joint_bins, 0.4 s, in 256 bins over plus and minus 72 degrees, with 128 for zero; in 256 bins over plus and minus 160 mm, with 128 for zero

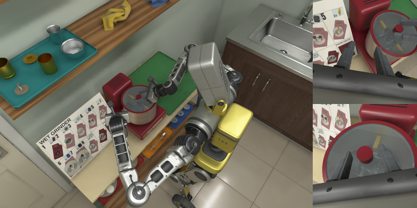R joints 88 19 -92 121 -148 79 83, 452 56 251, 75 35 -57, 42 -91 1, 54. L joints 126 84 -113 123 -74 48 -8, 442 241 325, 55 -54 -64, -70 -71 0, 40. Torso joints 437. Base. Camera -103 670 1348, 33 -47 -82, -81 -58 0

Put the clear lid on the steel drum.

140 132 140 145 146 142 131 125 128 128 128 128 128 128 128 93 129 128 128 128
